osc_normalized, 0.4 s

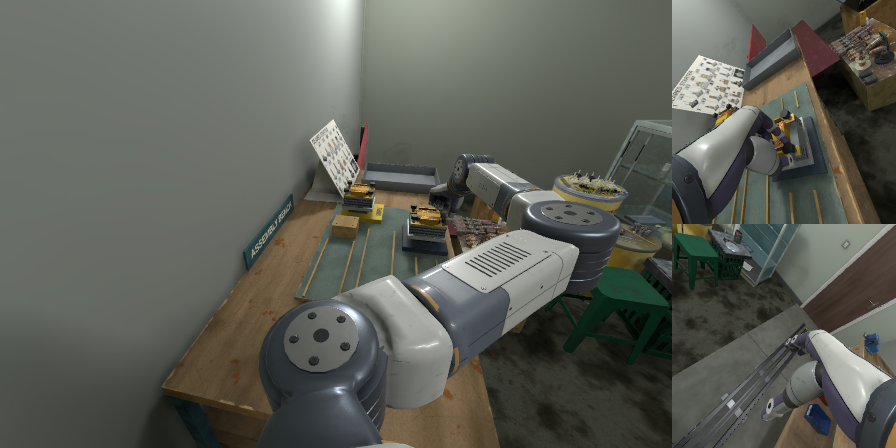R 624 1 274, 0 0 -100, 100 0 0, 96, tips 15 -12 123, 21 106 124, 4 106 125, -13 107 122, -28 104 102. L 477 769 133, 0 3 -100, -9 -100 -3, 7, tips 15 -32 125, 15 -63 126, 7 -43 74, -10 -40 66, -21 -39 59. Base. Head 83 31. Camera 61 89 553, 10 85 -52, 99 -12 0

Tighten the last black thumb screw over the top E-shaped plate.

[0.000, 0.000, 0.000, 0.000, 0.000, 0.000, -1.00, 0.000, 0.000, 0.000, 0.000, 0.000, 0.000, 0.000, 0.000, 0.000, 0.000, 0.000, 0.000, 0.000, 0.000, 0.000, 0.000, 0.000, 0.000, 0.000, 0.001, -0.527, 1.00, 0.017, -0.153, -0.071, 0.032, 0.159, -0.082, 0.001, -0.001, -0.030, 0.000, 0.000, -0.026, 0.003, -0.006, -0.021, 0.000, 0.000, 0.000, 0.000, 0.000]
